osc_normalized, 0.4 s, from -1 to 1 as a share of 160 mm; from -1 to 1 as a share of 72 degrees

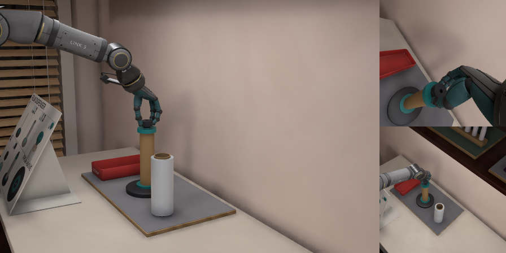R 655 -17 985, -1 -2 -100, 97 23 -2, 28, tips 13 18 104, 18 59 106, 3 59 106. Base. Camera 148 -1105 1241, 50 84 -22, 86 -51 1

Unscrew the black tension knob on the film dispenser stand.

[0.002, -0.005, 0.010, -0.002, -0.003, 0.412, 0.65, -0.001, -0.080, 0.026, 0.004, 0.060, 0.017, 0.000, 0.040, 0.008, 0.000, 0.000, 0.000]
